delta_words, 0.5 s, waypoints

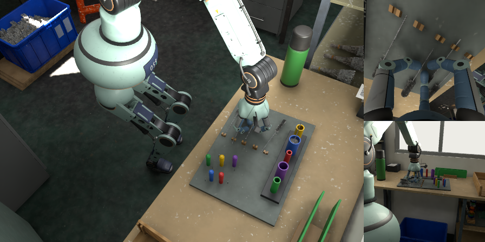R 158 888 614, 0 100 -2, -85 1 52, 14, tips 0 -15 132, 13 7 133, -13 8 133. Base. Camera 905, -6 80 59, 100 8 0

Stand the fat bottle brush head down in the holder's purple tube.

R down 9 tipaway 0 close 6t500505500i495498500m504498500 B500500500
